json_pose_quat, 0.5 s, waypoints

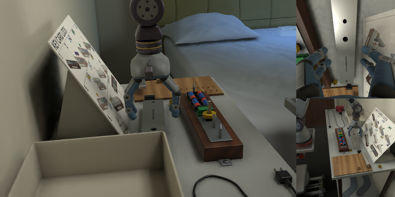R 791 -18 859, -1 0 -100, 100 -10 -1, 85, tips 19 -53 147, 18 48 147, -18 49 147, -18 -48 147. Camera 855 799 1205, -6 -93 -36, -99 9 -5
{"arm": {"position": [0.791, -0.018, 0.859], "rotation": [0.002, -0.741, -0.671, 0.003], "gripper": 0.085, "thumb": [0.019, -0.053, 0.147], "index": [0.018, 0.048, 0.147], "middle": [-0.018, 0.049, 0.147], "ring": [-0.018, -0.048, 0.147]}}

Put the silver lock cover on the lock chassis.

{"arm": {"position": [0.791, -0.018, 0.845], "rotation": [0.000, -0.741, -0.672, 0.002], "gripper": 0.081, "thumb": [0.019, -0.048, 0.147], "index": [0.018, 0.047, 0.147], "middle": [-0.018, 0.048, 0.147], "ring": [-0.018, -0.047, 0.147]}}
